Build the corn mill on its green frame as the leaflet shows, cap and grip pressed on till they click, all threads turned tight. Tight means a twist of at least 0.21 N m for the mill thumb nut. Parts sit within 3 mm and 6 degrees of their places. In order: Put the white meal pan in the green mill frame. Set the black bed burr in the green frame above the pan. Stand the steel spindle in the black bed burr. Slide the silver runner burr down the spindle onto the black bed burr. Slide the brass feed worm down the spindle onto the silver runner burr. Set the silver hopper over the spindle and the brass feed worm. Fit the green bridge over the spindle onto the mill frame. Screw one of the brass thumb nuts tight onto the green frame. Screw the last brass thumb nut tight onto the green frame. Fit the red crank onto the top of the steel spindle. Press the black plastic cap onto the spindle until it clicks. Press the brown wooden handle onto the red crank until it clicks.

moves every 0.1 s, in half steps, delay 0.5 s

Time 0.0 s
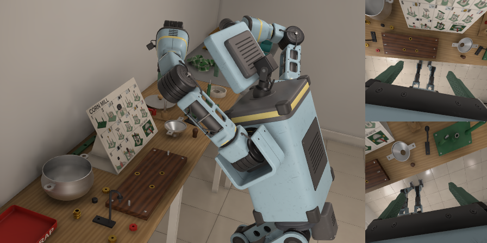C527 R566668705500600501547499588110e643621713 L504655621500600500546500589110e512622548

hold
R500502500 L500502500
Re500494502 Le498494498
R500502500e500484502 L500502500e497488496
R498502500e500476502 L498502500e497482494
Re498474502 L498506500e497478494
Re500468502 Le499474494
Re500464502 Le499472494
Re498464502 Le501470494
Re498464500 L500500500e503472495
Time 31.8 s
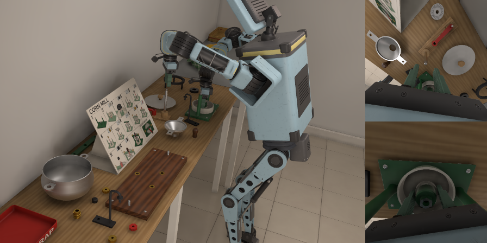C527 R556747769500600500507500600056e594658827 L504702735500600500475500597036e517626662

R502460500
R497448505500502500500
R486440513500504500500
R474432525500510500500e514458510
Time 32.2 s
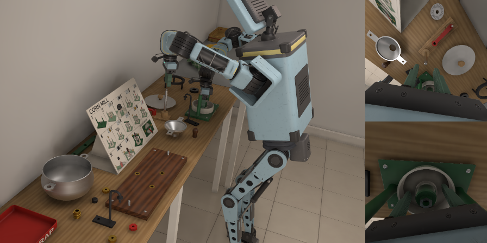C527 R556747769500600500507500600076e594658827 L504702735500600500475500597036e517626662

R462428537500518500500e516458509
R454430551500524500500e518462511
R452436561500528498500
R456448573500532498500
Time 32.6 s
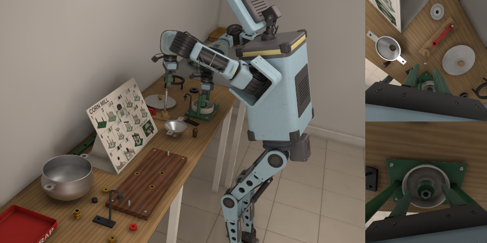C527 R556738769499600500508500600076e595653829 L504702735500600500475500597036e517626662

R462462584500534500500
R469476593500534500500
R476490599500534500500
R487504600502534500500e528502522
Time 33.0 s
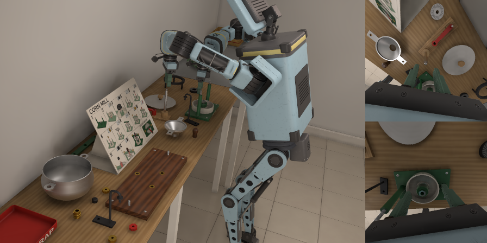C527 R549723777499600500520501598076e599645831 L504702735500600500475500597036e517625662

R494520598502536500500e530506521
R503534591500534502500e528518522
R513550585500534502500e530526523
R521562574500530500500
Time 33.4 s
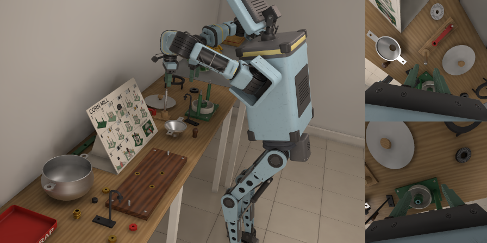C527 R540714795500600499543501590076e604642835 L504702735500600500475500597036e517626662

R525566561502526500500
R523562549502522500500
R519556539500516500500
R515548530500510500500
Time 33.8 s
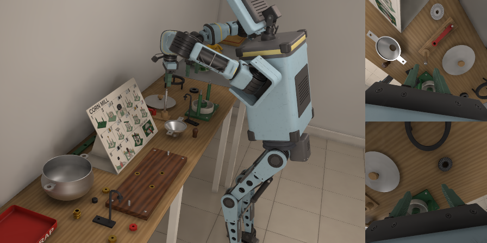C527 R539718816500600499565500576076e610645840 L504702735500600500475500597036e517625662

R512540520
R506528509500502500500
R503512504
hold
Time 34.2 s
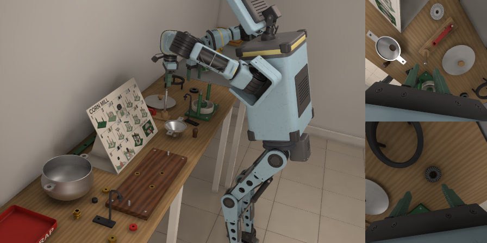C527 R544732830500600500579500561076e616652844 L504702735500600500475500597036e517626662

hold
hold
hold
hold
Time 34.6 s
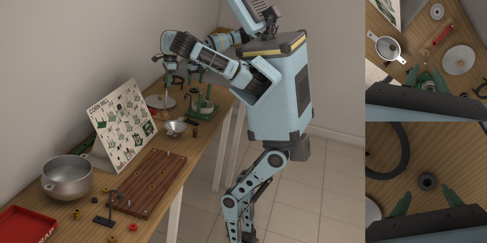C527 R547741835501600500582500557076e617656845 L504702735500600500475500597036e517626662

hold
R501516504500512500500e493500497
R499534508500522502500
R499542508500522502500
R501542506500520500500
R501532504
R500524500500504500500
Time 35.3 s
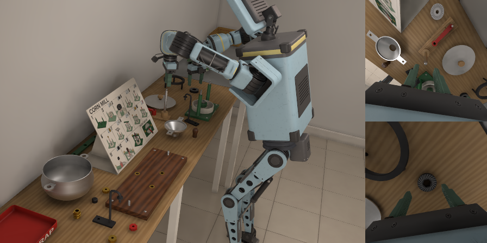C527 R547741835500600500582500557076e618657845 L504702735500600500475500597036e517626662

hold
R500504500
R500500500
hold
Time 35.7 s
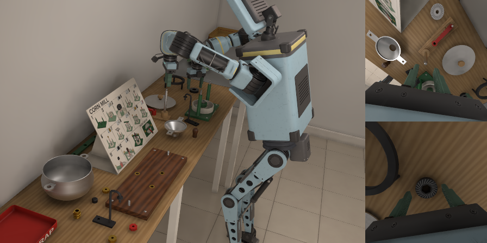C527 R547749836500600500590500543076e616660844 L504703735500600500475500597036e517626662

hold
hold
hold
R500500500500500500460
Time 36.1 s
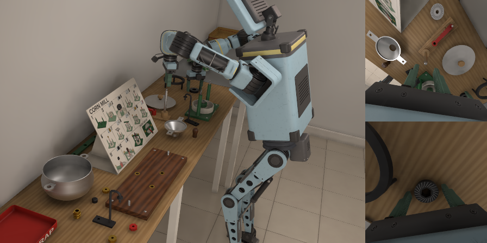C527 R547752836500600500591500542076e616662844 L504702735500600500475500597036e517626662

R500500500500500500460
R500500500500500500460
R500500500500500500460
R500500500500500500490
R500500500500500500490
R500496500500500500490
R500486500
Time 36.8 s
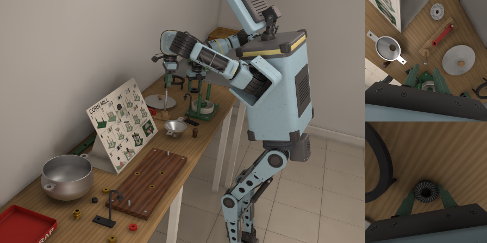C527 R547752836500600500591500542057e616662843 L504702735500600500475500597036e517626662

R500474500
R500466500
R498460490500498500500
R495454472500494500500
R489452449500484500500e487468494
R483454424500470500500e473470486
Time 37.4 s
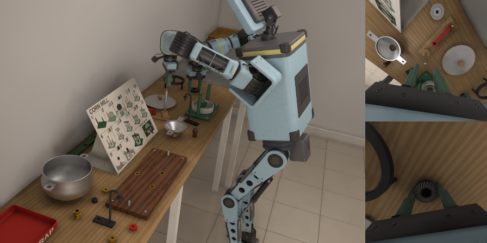C527 R547750836500600500591500542057e616661844 L504703735500600500475500597036e517626662

R482460406500458500500e466476479
R483464399500448500500e461480476
R489470398500444500500e461484474
R501478396500442498500e463488474
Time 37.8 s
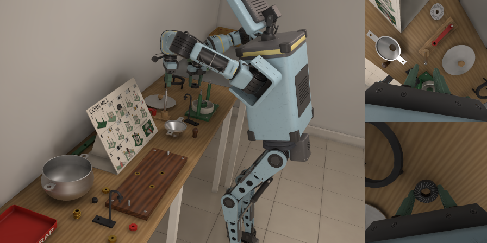C527 R546741832500600500589500545057e617657844 L504702735500600500475500597036e517626662

R512478394500440500500e467484475
R527488398500442500500e472488478
R538492402500446500500e476492480
R543494407500452498500e476494480
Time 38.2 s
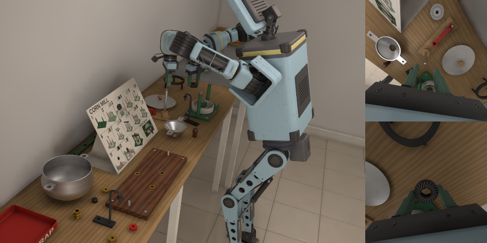C527 R542733812500600500570500572057e610651841 L504703735500600500475500597036e517625662

R543502420500460498500e476498480
R539508432500470498500e479502481
R528508449498480500500e483502483
R520514462498488500500
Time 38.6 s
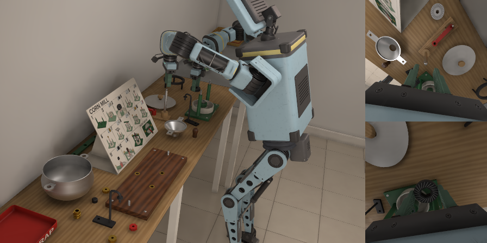C527 R545730792500600500537500593057e603649835 L504703735500600500475500597036e517626662

R514514477
hold
hold
hold
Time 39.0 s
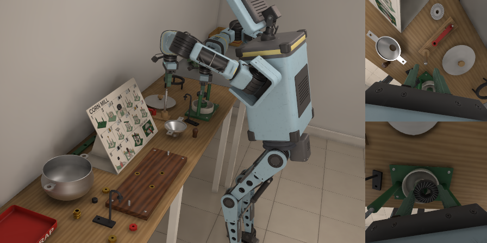C527 R554730773500600500505500600057e598648831 L504702735500600500475500597036e517626662

hold
hold
hold
hold
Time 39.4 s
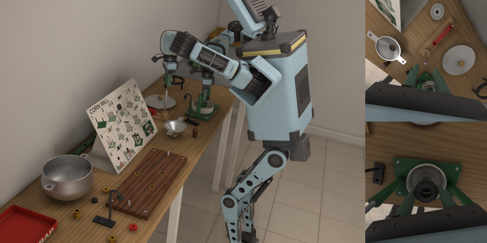C527 R556732769500600500502500600057e596649829 L504702735500600500475500597036e517626662

R500502500
R500506500
R502510500
R502508500
R500504500
R498504500
R500506500
R500506500
R500504500
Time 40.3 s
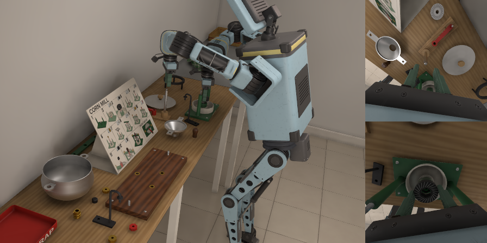C527 R557734769500600500502500600057e596650829 L504702735500600500475500597036e517626662

R500506500
R500510500
R500510500
R500508500
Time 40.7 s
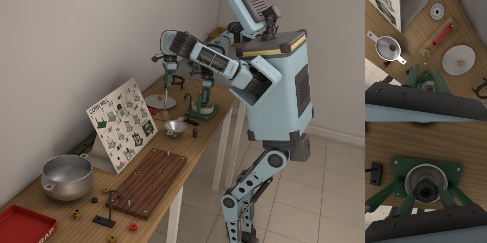C527 R557735769500600500502500600057e596651829 L504702735500600500475500597036e517626662

R500506500
R500506500
hold
R500498500
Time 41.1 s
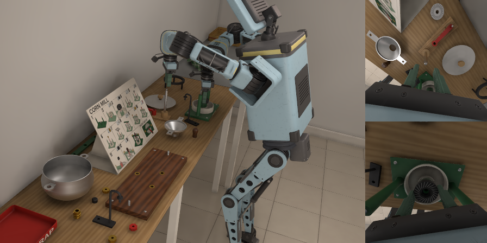C527 R556737769500600500502500600057e595652829 L504702735500600500475500597036e517625662

hold
hold
hold
hold
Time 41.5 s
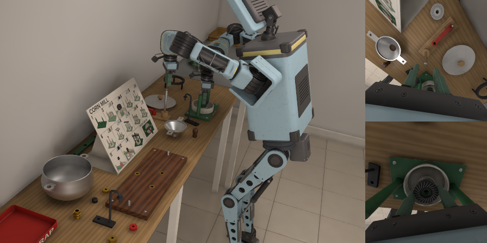C527 R556738769500600500502500600057e595653829 L504702735500600500475500597036e517625662

hold
R500500500 L497518496
L497538494500498500500
L497552496
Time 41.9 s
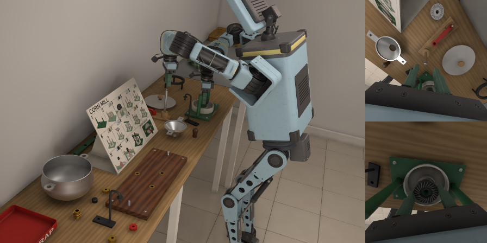C527 R556738769500600500502500600057e595653829 L504703735500600500475500597036e517626662

L498554498
L500552500
L500544500
L500534500
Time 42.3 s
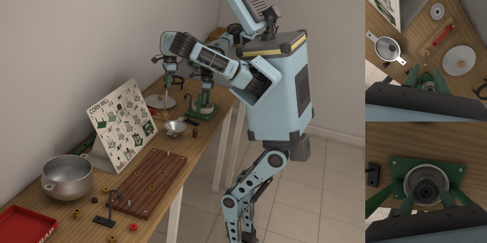C527 R557738769500600500502500600057e595653829 L504705734500600500475500597036e517626662

L500524500
L500512500
hold
hold
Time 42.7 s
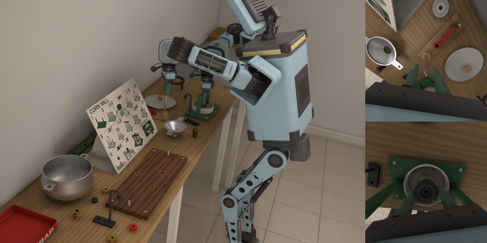C527 R557738769500600500502500600057e595653829 L503716734500600500474500597036e515632663

hold
hold
hold
hold
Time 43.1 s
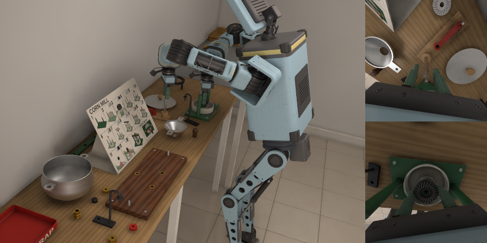C527 R556738769500600500502500600057e595653829 L503721734500600500475500597036e514635664

R500500500500500500515 L500500500500500500464
hold
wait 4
R500498500 L500494500e502492502
R500492500 L500484500e504486499
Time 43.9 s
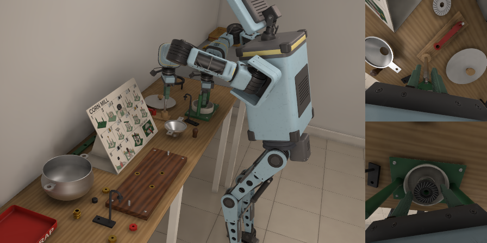C527 R556738769500600500502500600072e595653829 L503720734500600500474500597020e514635664

R500484500 L500474500e506480497
R502480500 L502472500e505482495
R502472500 L500470500e503488495
R500462500 L500470500
R500450500 L505470505
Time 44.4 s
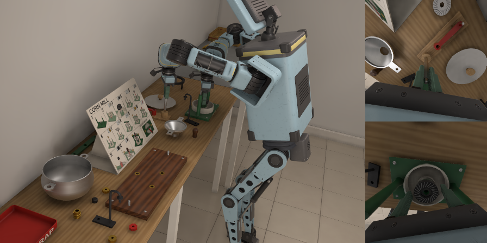C527 R557738769500600500502500600072e595653829 L503720734500600500474500597012e514634664

R500430500 L513464518500502500500
R505416505 L527466538500508500500
R513410518e531446515 L540472558500516500500
R525422538 L553480574500524500500
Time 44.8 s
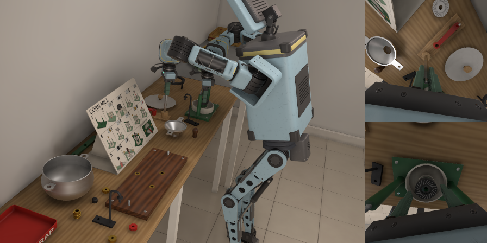C527 R557733769500600500502500600072e596650829 L503714734500600500475500597012e515631663

R539444560 L562486579500528500500
R549472575 L570490575500530500500e518496572
R553492582 L577490568500532500500e523488565
R553504584 L585490557502534500500
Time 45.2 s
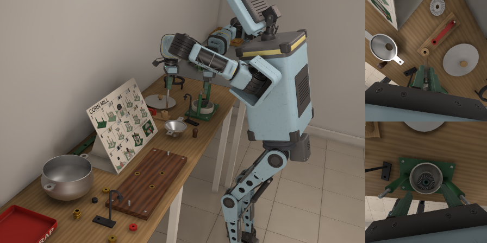C527 R557719769500600500502500600072e599643831 L506708738500600500477500597012e516628666

R555512584e595514543 L593492543500534500500
R553508582 L591486533500532500500
R553508582 L589490521500526500500
R552512578 L580498515500522500500
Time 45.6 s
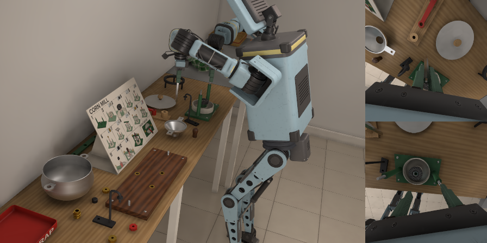C527 R565706781500600499502501600072e613636839 L519704754500600500497500600012e519627680

R547508573 L567498513500518500500
R541508564 L554504509500512498500
R533506553 L538510506
R526506544 L523510504
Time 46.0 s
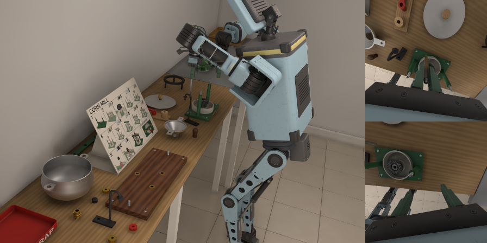C527 R576707799499600500502500600072e634639849 L538702764500600500522500598012e525624692

R520504535
R514502522
hold
hold
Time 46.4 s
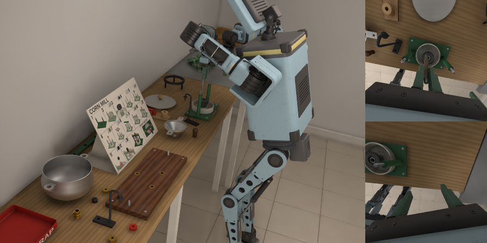C527 R587709815500600500502500600072e654645853 L554702767500600500535500594012e528624698

hold
R500500500
hold
hold
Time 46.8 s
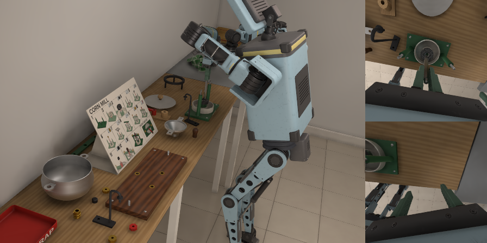C527 R592710823500600500502500600072e662647853 L557703768500600500535500594012e529624700

hold
L500502502
L501506504
L499510504500498502500
L499510504
L500508502
L500506502
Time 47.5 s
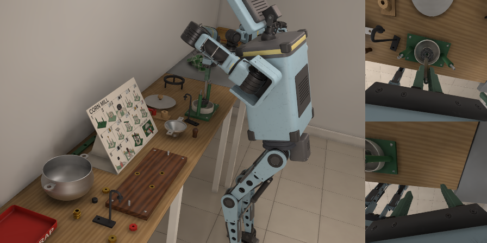C527 R592710823500600500502500600072e662647853 L557703768501600500535500594012e529624700

L500504500
L500504500
L500506500
L500506500
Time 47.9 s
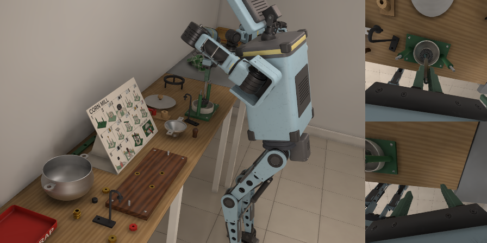C527 R592710823500600500502500600072e662647853 L556705768500600500534500594012e529625701

L500508500
L500510500
L500510500
L500510500e503498504
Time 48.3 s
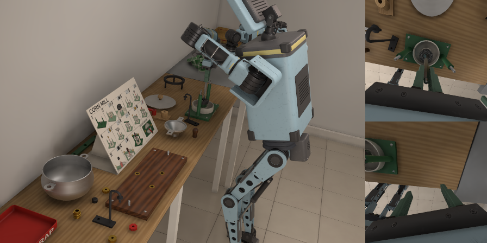C527 R592710823500600500502500600072e662647853 L556706769500600500534500594012e529626702

Re500496500 L500510500
L500510500
L500508500
L500512500
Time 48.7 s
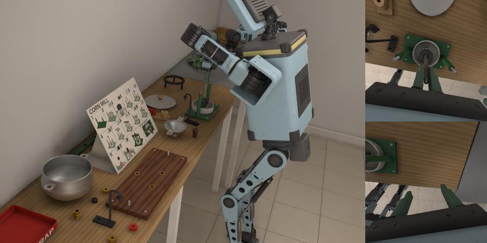C527 R592710823500600500502500600072e662647853 L556708769500600500534500594012e529627702

L500510500
L500510500
L500510500
L500512500
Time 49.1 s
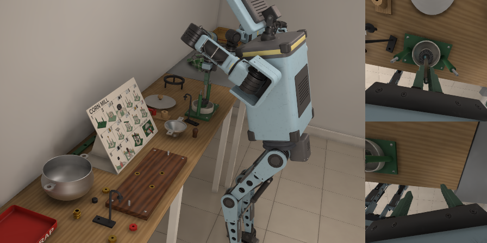C527 R592710823500600500502500600072e662647853 L556711769500600500534500594012e530627703

L500512500
L500510500
L500508500
L500508500
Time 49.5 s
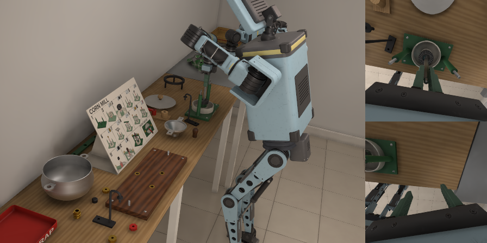C527 R592710823500600500502500600072e662647853 L556713769500600500534500594012e529628703

L500506500
L500506500
L500506500
L500500500
